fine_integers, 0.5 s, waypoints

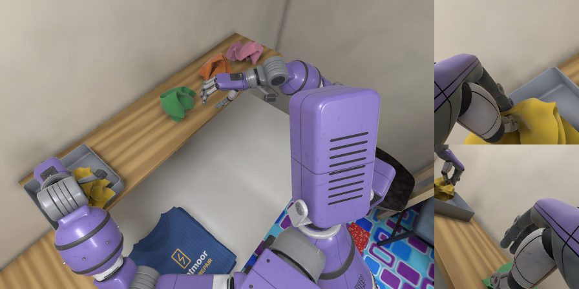R 518 -121 1268, 40 40 -83, 58 59 56, 36, tips 15 21 124, 21 72 125, 4 72 125, -13 72 122. L 662 340 1229, 34 0 -94, -94 -1 -34, 0, tips 15 -34 124, 21 -48 125, 4 -48 126, -12 -47 122. Base. Camera 151 278 1826, 36 -42 -83, -76 -65 0
51803,-12073,126774,10716,25933,8000,3606,1530,2125,12428,2112,7224,12539,399,7238,12543,-1256,7244,12185,66166,34047,122898,-20366,20240,-3575,0,1496,-3406,12376,2121,-4835,12503,402,-4798,12593,-1245,-4705,12209,0,0,0

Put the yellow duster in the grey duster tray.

51799,-12075,126783,10713,25934,8008,3620,1539,2134,12429,2114,7220,12541,402,7233,12547,-1253,7249,12181,70438,33983,119522,-20680,20571,-3198,0,2115,-7724,9970,1699,-2171,10980,546,-3338,11714,-1244,-4693,12205,-9,-19,0
